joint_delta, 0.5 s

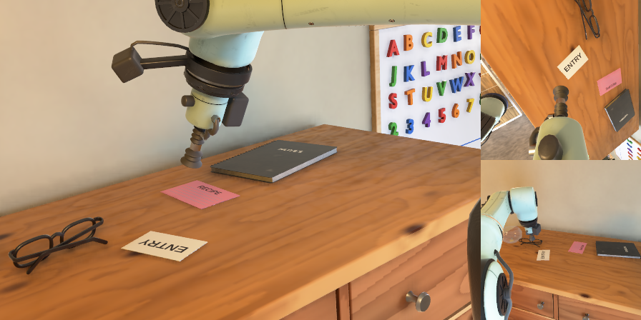R joints -23 -15 4 103 -2 67 124, 632 51 135, 40 14 -91, 91 -13 38, 40. Camera 112 360 305, 78 -56 -28, -61 -79 -9

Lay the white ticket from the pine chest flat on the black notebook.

R533651486422497536583500
